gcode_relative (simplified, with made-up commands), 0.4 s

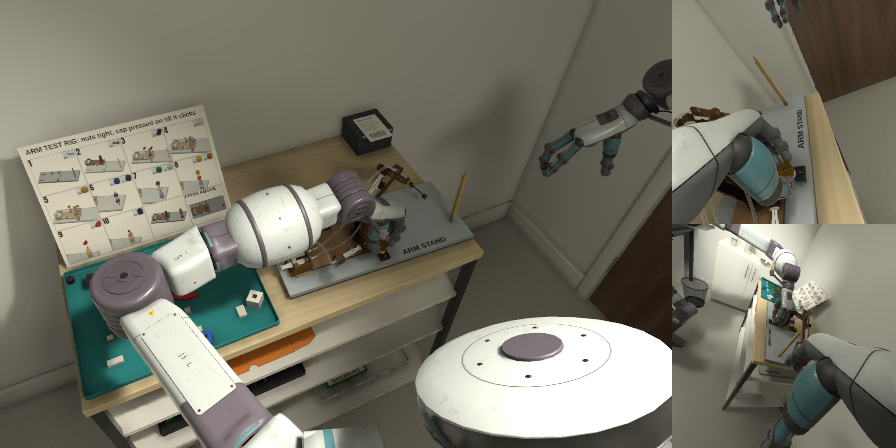R 805 -449 222, 0 1 -100, 9 100 1, 119, tips 21 -14 152, 30 130 154, 6 130 155. L 739 15 63, -1 -1 -100, -64 77 0, 23, tips 22 -34 153, 33 -77 153, 9 -78 153. Base. Camera -36 240 1015, 66 -9 -75, -10 -99 4

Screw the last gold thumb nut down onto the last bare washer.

T2 G91 G1 X-0.8 Y0.8 Z-0.5 A0.4 B-0.1 C36.3 S19.4
T2 M100 (thumb) 0.6 -1.2 -0.8
